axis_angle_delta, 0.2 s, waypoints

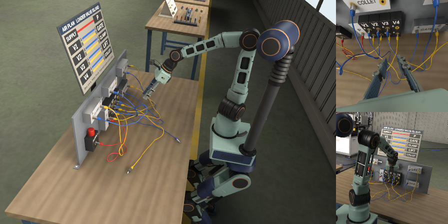R 494 -44 185, 50 10 -86, 23 -97 1, 34. Base. Camera 274 1144 955, 6 -81 -59, -98 -15 11

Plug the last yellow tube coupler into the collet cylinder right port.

position: -3.9 3.1 1.6; rotation: -0.05 0.07 1.00 6.0
base: 0.0 0.0 0.0
